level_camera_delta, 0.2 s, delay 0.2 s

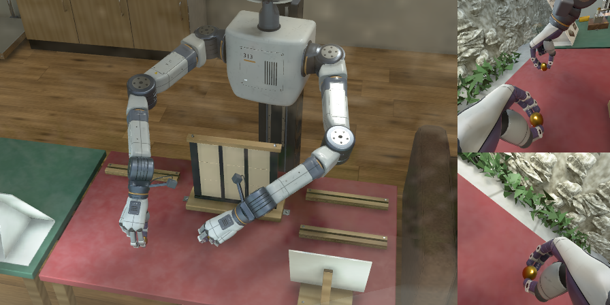R -312 1367 1234, 0 100 0, -21 0 -98, 20, tips 15 28 124, 24 64 126, 6 63 125, -10 42 57, -22 41 52. L -104 1367 1247, -29 89 34, 86 9 50, 21, tips 15 -30 124, 23 -66 125, 6 -65 125, -10 -42 56, -22 -42 51. Base. Camera 1419, -2 64 77, 100 4 0

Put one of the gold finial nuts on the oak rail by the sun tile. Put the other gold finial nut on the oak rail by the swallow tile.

R532416544500484500485t501511498i498493498m500495498r500501499l500500500 L531412521500474500485t501489497i499505498m500505498r499498499l501500501 B500500500
